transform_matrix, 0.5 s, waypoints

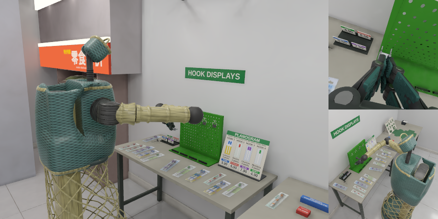R 771 65 218, 61 7 -79, 12 -99 1, 2. Base. Camera -499 -1481 798, 59 78 -21, 80 -60 2
matrix: 0.783 0.122 0.610 0.771 0.099 -0.993 0.071 0.065 0.614 0.005 -0.789 0.218; gripper: 0.002
base: 0.000 0.000 0.000

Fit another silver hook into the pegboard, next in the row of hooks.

matrix: 0.748 0.098 0.656 0.805 0.080 -0.995 0.058 -0.064 0.659 0.009 -0.752 0.299; gripper: 0.000
